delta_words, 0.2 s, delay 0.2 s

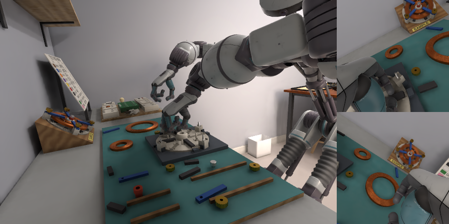R -43 189 983, 0 100 0, -95 0 -30, 11, tips 24 36 133, 26 80 135, 9 54 92. L 4 273 726, -3 100 9, 91 -1 41, 1, tips 24 -42 134, 27 -70 135, 9 -56 79. Base. Camera 313, -2 25 97, 100 9 0

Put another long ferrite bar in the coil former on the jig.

R right 0 open 1t500499500i500500500m499501499 L left 2 up 1 near 1 tipnear 4 ccw 3 tipright 2 close 1t501492496i501506497m500501500 B500500500
